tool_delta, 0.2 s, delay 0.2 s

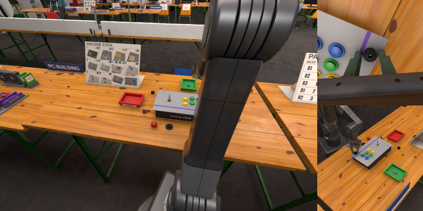R 240 493 505, 0 100 0, 30 0 -95, 35. Base. Camera 569, 0 67 74, 100 0 0

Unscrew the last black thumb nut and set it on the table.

R500500499501500598500
